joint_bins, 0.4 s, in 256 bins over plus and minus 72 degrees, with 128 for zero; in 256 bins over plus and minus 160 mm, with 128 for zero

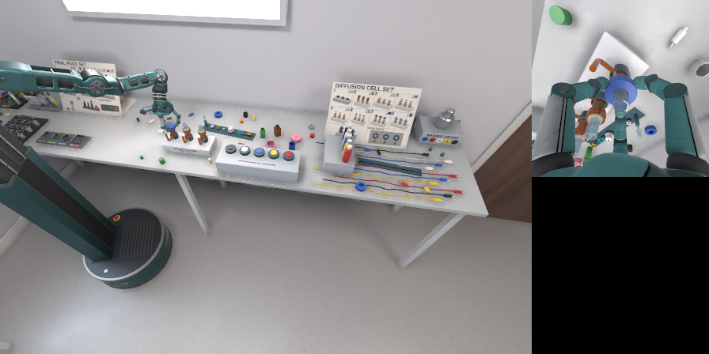R joints -29 54 27 -28 -109 -47, 539 199 127, -1 1 -100, 28 96 0, 43, tips 0 -29 152, 26 15 152, -26 15 151. Torso joints 835. Base. Camera 866 -908 986, 9 61 -79, 98 -18 -3

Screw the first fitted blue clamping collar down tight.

127 126 133 126 127 124 77 128 119 131 139 134 132 118 134 131 128 128 128 128
